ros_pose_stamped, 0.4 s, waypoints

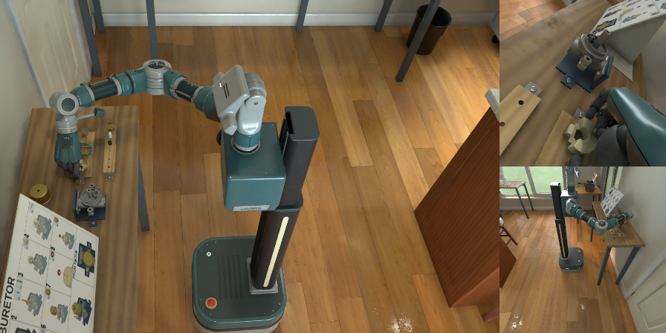R 561 -132 879, -1 0 -100, -3 100 0, 34, tips 15 13 110, 15 81 111, 6 43 74, -10 40 66, -21 39 59. Base. Camera 217 815 2193, -13 -58 -81, -99 9 9
pose: {position: {x: 0.5611, y: -0.1324, z: 0.8790}, orientation: {x: 0.014, y: -1.000, z: 0.000, w: 0.004}}
gripper: {position: 0.0339}
thumb: {thumb_x: 0.0149, thumb_y: 0.0129, thumb_z: 0.1102}
index: {index_x: 0.0155, index_y: 0.0806, index_z: 0.1109}
middle: {middle_x: 0.0063, middle_y: 0.0431, middle_z: 0.0740}
ring: {ring_x: -0.0097, ring_y: 0.0402, ring_z: 0.0659}
little: {little_x: -0.0211, little_y: 0.0392, little_z: 0.0593}
base: {forward: 0.0000, left: 0.0000, turn_left: 0.000}

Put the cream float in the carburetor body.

pose: {position: {x: 0.5609, y: -0.1331, z: 0.8788}, orientation: {x: 0.014, y: -1.000, z: 0.000, w: 0.004}}
gripper: {position: 0.0264}
thumb: {thumb_x: 0.0159, thumb_y: 0.0179, thumb_z: 0.1062}
index: {index_x: 0.0165, index_y: 0.0756, index_z: 0.1069}
middle: {middle_x: 0.0063, middle_y: 0.0431, middle_z: 0.0742}
ring: {ring_x: -0.0098, ring_y: 0.0402, ring_z: 0.0655}
little: {little_x: -0.0209, little_y: 0.0392, little_z: 0.0594}
